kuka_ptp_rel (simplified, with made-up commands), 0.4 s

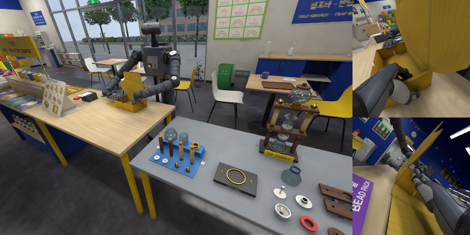R joints 17 51 -37 78 140 -67 -107, 444 -216 774, 9 66 -75, 10 74 66, 30, tips 56 104 74, 27 144 96, 4 153 102, -17 145 97, -39 123 85. L joints 61 28 -77 71 115 -81 -56, 452 72 813, -47 1 -88, 15 99 -7, 24, tips 23 -26 125, 21 -65 125, 4 -65 124, -13 -64 121, -28 -62 109. Torso joints 671. Base. Camera 1358 949 1394, -75 -43 -51, -47 88 -4

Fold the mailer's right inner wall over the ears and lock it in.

R: GRIP(27.6)
R: SET_index({index_x -0.3, index_y -0.4, index_z -0.4})
L: PTP_REL {A1 5.04, A2 -1.44, A3 -4.75, A4 5.25, A5 -8.43, A6 0.40, A7 12.08}
